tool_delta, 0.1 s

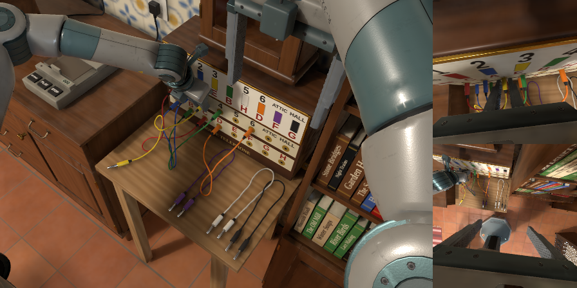R 94 368 375, 0 100 0, 80 0 -60, 128. L -20 777 746, 27 89 36, 80 0 -60, 19. Base. Camera 917, 2 79 61, 100 -3 0

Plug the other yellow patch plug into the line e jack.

R499500499500500500500 L497499486500500500500 B499500500
